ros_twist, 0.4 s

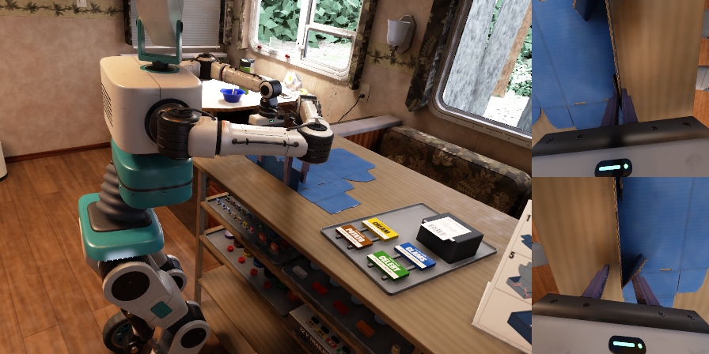R 496 -69 40, -1 0 -100, 100 -6 -1, 52. L 470 120 39, 0 0 -100, -99 -17 0, 7. Base. Camera -179 -1020 628, 45 77 -45, 88 -46 11

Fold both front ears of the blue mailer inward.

right_twist: {linear: {x: 0.003, y: 0.019, z: 0.001}, angular: {x: 0.01, y: 0.00, z: 0.49}}
right_gripper: {position: 0.052}
left_twist: {linear: {x: 0.000, y: 0.000, z: 0.000}, angular: {x: 0.00, y: 0.00, z: 0.00}}
left_gripper: {position: 0.000}
cmd_vel: {linear: {x: 0.000, y: 0.000}, angular: {z: 0.000}}
